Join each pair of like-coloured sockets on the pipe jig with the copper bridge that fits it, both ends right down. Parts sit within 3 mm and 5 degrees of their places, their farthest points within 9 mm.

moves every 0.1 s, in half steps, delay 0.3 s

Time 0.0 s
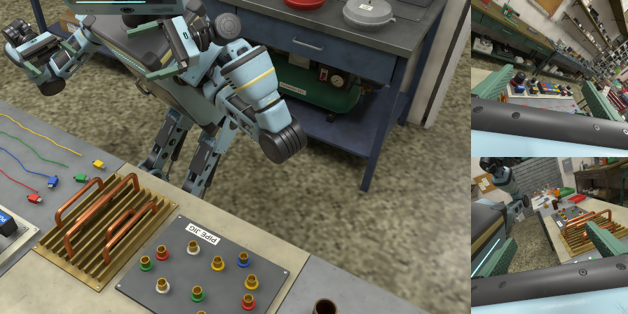C545 R377696539574508433433510427110e332760611 L447649480410506457459457581110e533706472

hold
B500502501
B500508504
B499516508
B499524512
B499529515
B499531517
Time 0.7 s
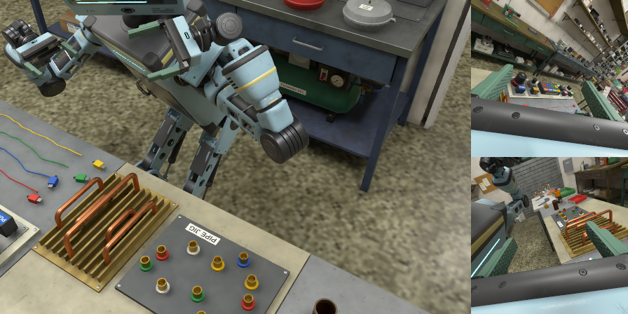C545 R379697537574507434433510426110e333760610 L449648479410506457458458580110e535706471

B499531517
B499529515
B499525512
B499518509
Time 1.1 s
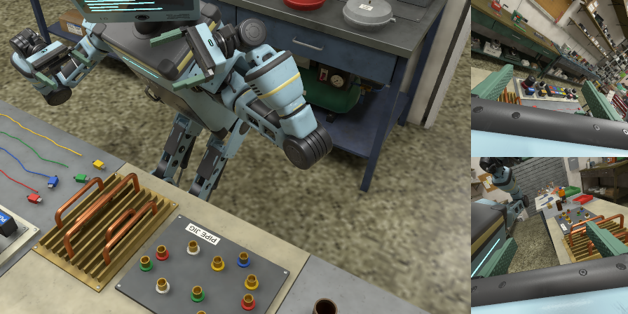C545 R391697525577508437437510423110e341760597 L464649470412506453455457578110e548706467

B500510505
hold
B500500501
B500501501
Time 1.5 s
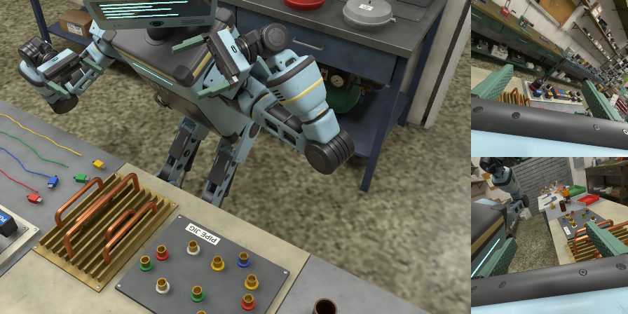C545 R402696517580508440439510421110e349760585 L477649464414506450452457577110e561706464

B500503501
B500504502
B499505503
B499505503
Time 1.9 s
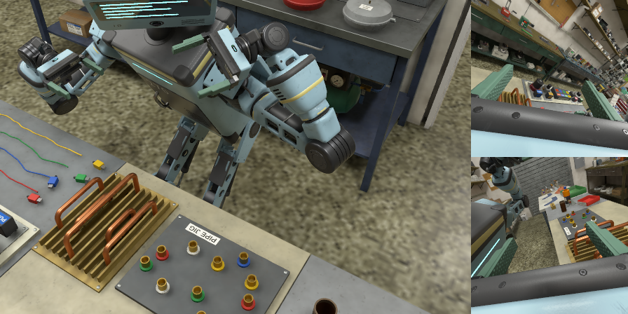C545 R401696517580507440440510421110e350760584 L476648464414506449452457577110e563706463

B500506503
B500507503
B500508504
B500508504
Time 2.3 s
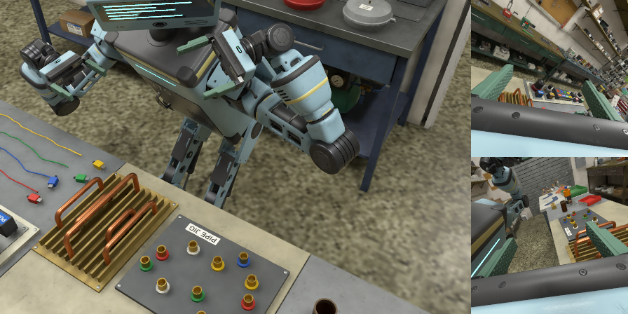C545 R404696515580508441440510420110e351760582 L479648463414506449451457576110e565706463

B500509505
B500510505
B500510505
B499510505
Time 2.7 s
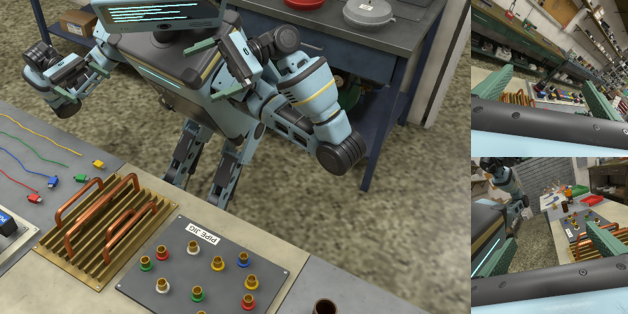C545 R407696512581508442441510420110e354760579 L483649461415506448450457576110e569706462

B499510506
B500511506
B500511506
B500511505
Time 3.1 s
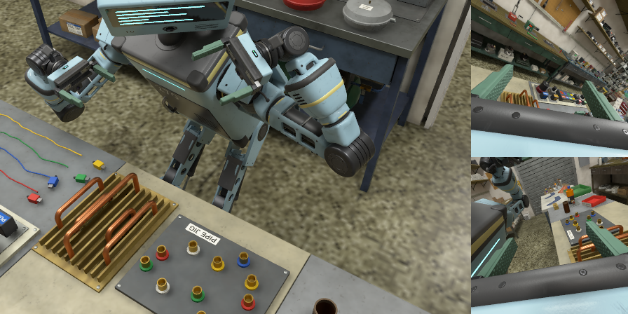C545 R412697508582508443442510419110e357760575 L489649458416506446449457575110e574706461

B500511505
B499511505
B499510506
B500510506
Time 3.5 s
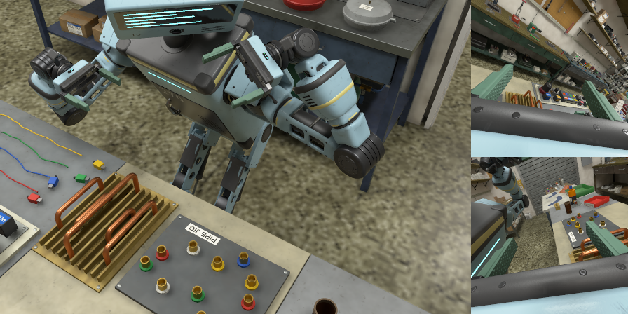C545 R417697504583508444444510418110e361760570 L494649456417506445448457574110e580706460

B500510505
B500509505
B500509505
B500508504
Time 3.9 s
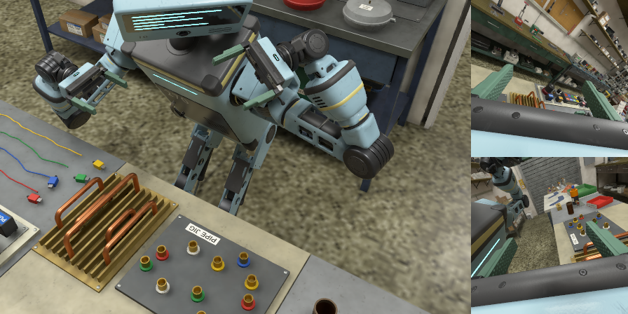C545 R421696501584508446445510417110e365760565 L500648454418506444447457573110e585706459

B499508503
B499507503
B500506504
B500505503
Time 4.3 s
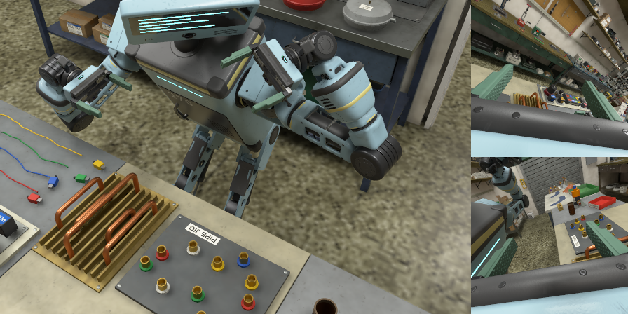C545 R425696498584508447446510416110e368760561 L505649452418506443446457572110e590706458

B500504502
B500504502
hold
B500502501
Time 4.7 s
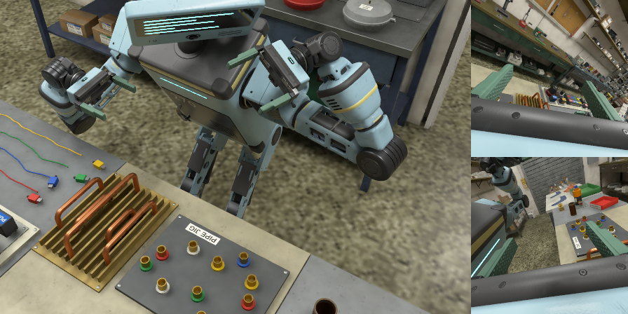C545 R428697496585508448447510416110e370760559 L508649450419506442445457572110e593706458

hold
hold
hold
hold
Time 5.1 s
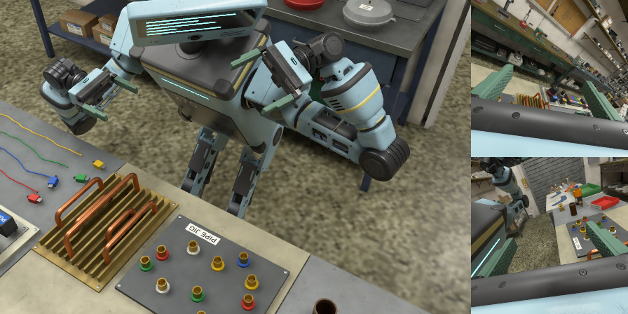C545 R429696495585508448447510416110e371760558 L509649450419506441445457572110e595706458

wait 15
Re479486518
Re455468540
Re444454551
Re446448553
Re452446550
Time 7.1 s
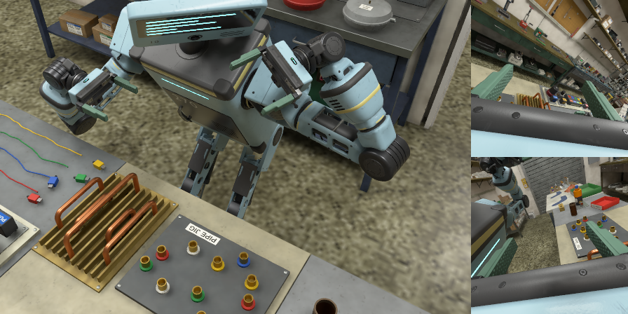C545 R429697495585508448447510416110e370759559 L509649450419506441445457572110e595706458

R500500500e458444546
Re461442542
Re465442539
Re473444532
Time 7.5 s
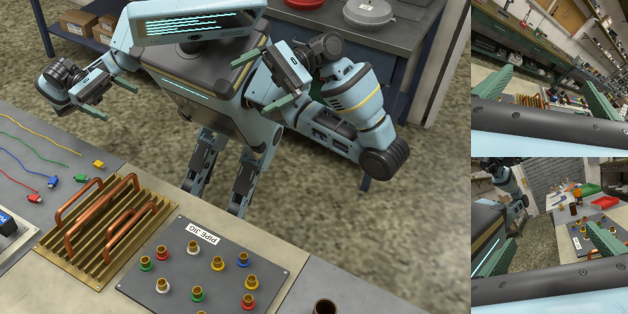C545 R429697495585508448447510416110e359749570 L509648450419506441445457572110e595706458

Re477444530
R502500500e480446526
R500500500e487462517
Re495482508
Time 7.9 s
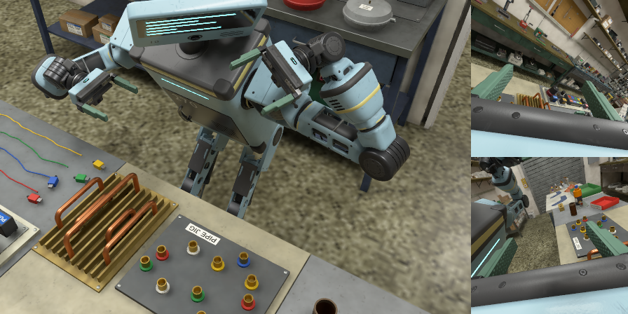C545 R429697495585507448447510416110e351737578 L509648450419506441445457572110e595706458

hold
hold
hold
B500502502
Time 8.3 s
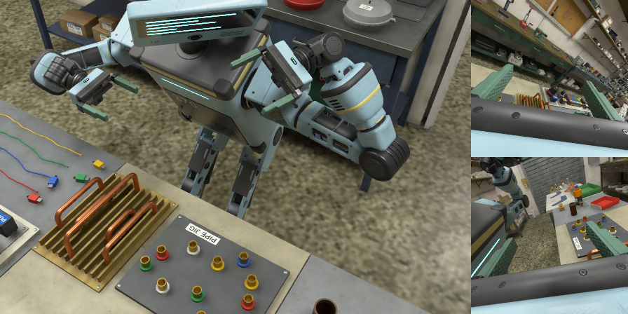C545 R429696495585507448447510416110e348728582 L509649450419506441445457572110e595706458

B499507506
B498514512
B497520517
B497525521
B497529524
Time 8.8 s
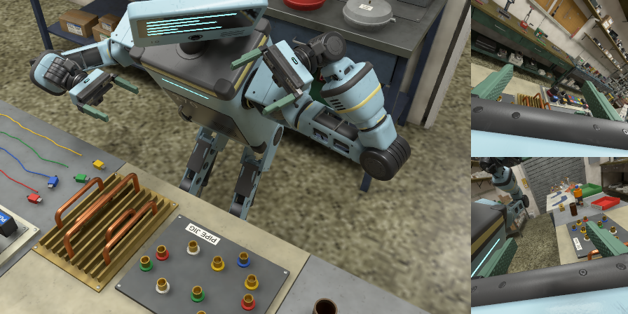C545 R430697494585507448448510415110e349728581 L510648450420506441444457571110e597706458

B496533527
B495535529
B495535530
B495534530
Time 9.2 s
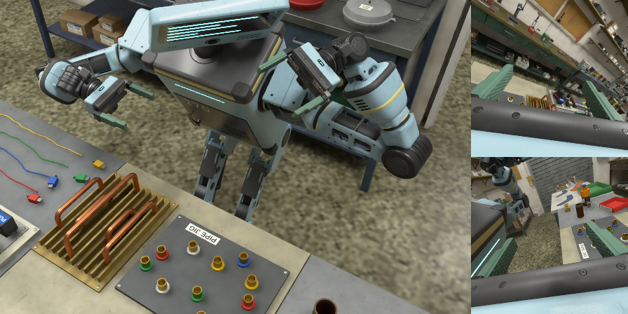C545 R442696487588507453452510413110e358728568 L524648447423506437441457568110e612706460

B495533528
B496531526
B497527523
B497523520
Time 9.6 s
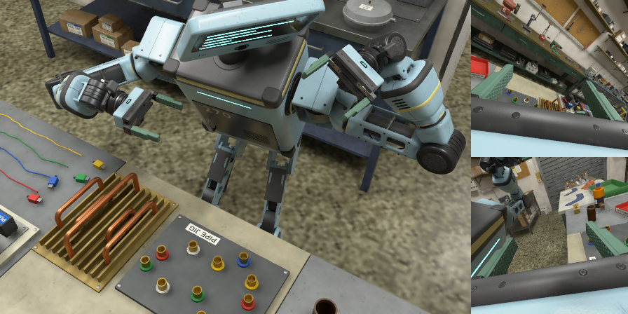C545 R465696476592507462461510408110e371728549 L551649444429506430434457562110e634706465

B498517515
B499511510
B499505504
hold
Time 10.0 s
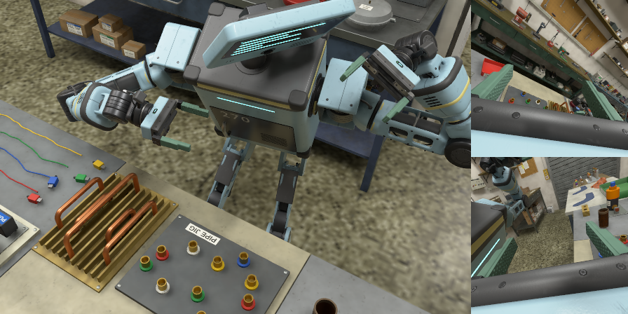C545 R483697469595507468468510406110e384728536 L571649443434506425430457557110e652706470

hold
hold
hold
hold
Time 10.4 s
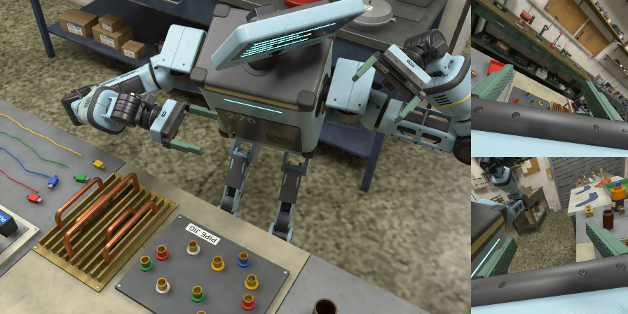C545 R487696467595507470469510405110e387728532 L575649443436506424429457556110e656706471

hold
hold
R497504492504504502460
R492510481506510503460
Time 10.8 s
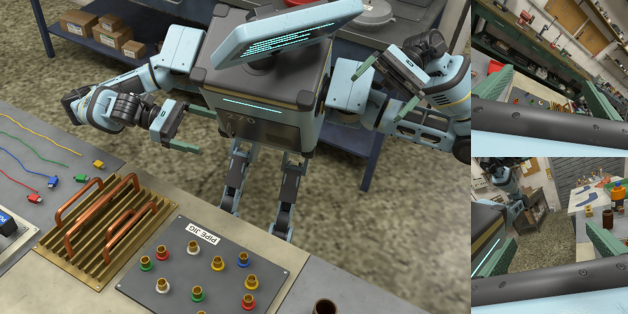C545 R487696468595507470469510405110e387728533 L575649443436506424429457556110e656706471

R487518467513518507460
R482526455519524508460
R474528450521530508461
R469530448521530510500
